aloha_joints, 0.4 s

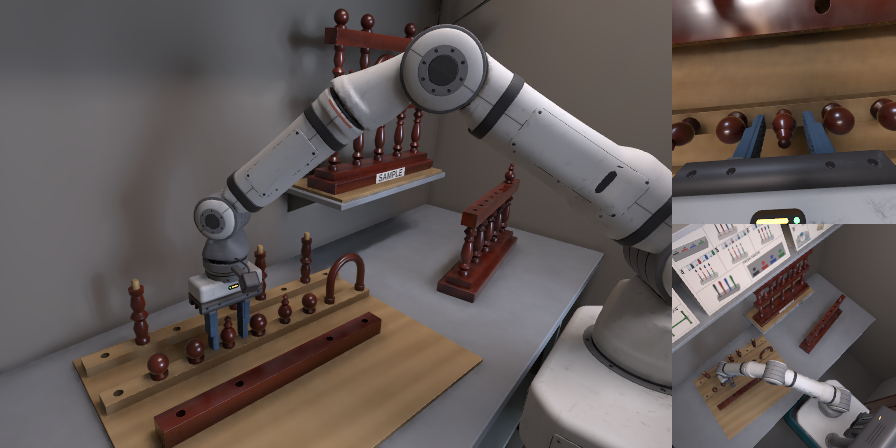R joints -30 54 79 0 47 37, 613 325 46, 0 0 -100, 13 99 0, 44. Torso joints 507. Base. Camera 94 684 494, 59 -72 -36, -76 -65 6
[-0.529, 0.937, 1.384, 0.008, 0.822, 0.650, 0.40, 0.507, 0.000, 0.000, 0.000]

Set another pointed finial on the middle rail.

[-0.530, 0.937, 1.385, 0.008, 0.820, 0.651, 0.04, 0.507, 0.000, 0.000, 0.000]
